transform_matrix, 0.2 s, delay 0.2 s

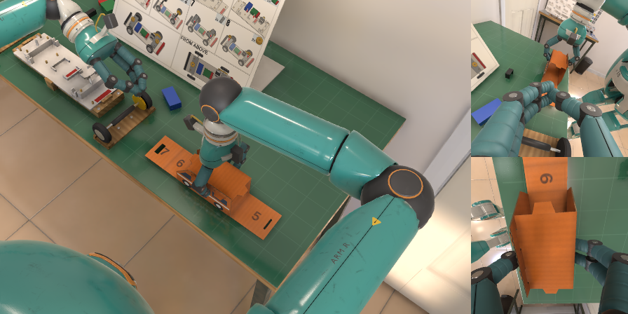R 457 -55 58, -1 0 -100, 97 -24 -1, 61, tips 0 -40 142, 12 38 139, -12 38 140. L 535 162 137, -22 -87 -43, -95 8 31, 0, tips 0 5 144, 12 -1 146, -12 -1 146. Base. Camera 13 -244 869, 52 18 -84, 40 -92 5
right matrix: 0.242 0.970 -0.011 0.457 0.970 -0.242 -0.001 -0.055 -0.004 -0.010 -1.000 0.058; gripper: 0.061; thumb: 0.000 -0.040 0.142; index: 0.012 0.038 0.139; middle: -0.012 0.038 0.140
left matrix: 0.235 -0.948 -0.217 0.535 -0.477 0.082 -0.875 0.162 0.847 0.309 -0.433 0.137; gripper: 0.000; thumb: 0.000 0.005 0.144; index: 0.012 -0.001 0.146; middle: -0.012 -0.001 0.146
base: 0.000 0.000 0.000

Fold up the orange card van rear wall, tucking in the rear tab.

right matrix: 0.242 0.970 -0.011 0.458 0.970 -0.242 -0.001 -0.055 -0.004 -0.010 -1.000 0.080; gripper: 0.046; thumb: 0.000 -0.012 0.131; index: 0.012 0.017 0.131; middle: -0.012 0.016 0.134
left matrix: 0.235 -0.948 -0.217 0.535 -0.477 0.082 -0.875 0.162 0.847 0.309 -0.433 0.136; thumb: 0.000 0.006 0.145; index: 0.012 -0.003 0.146; middle: -0.012 -0.003 0.146
